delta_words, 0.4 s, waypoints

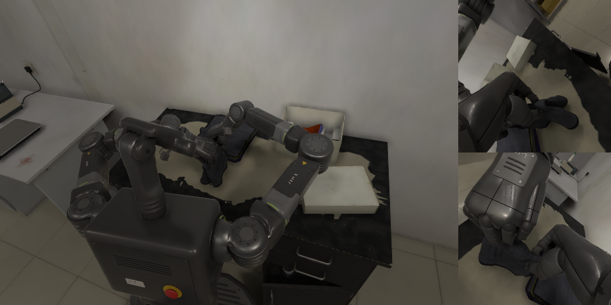R -121 735 771, -4 100 -8, -94 -2 34, 3, tips 16 29 125, 17 51 125, 7 44 64, -10 42 57, -22 42 52. L -152 733 692, 10 97 21, -94 2 35, 2, tips 13 -30 125, 18 -50 125, 6 -45 64, -11 -43 57, -21 -41 52. Base. Camera 870, -7 70 71, 99 10 0

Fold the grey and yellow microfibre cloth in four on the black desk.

R right 0 close 3t500512498i501489496m500500500r500500500l500499499 L right 0 close 2t503487497i500511496m500500500r500500500l501500500 B500500500
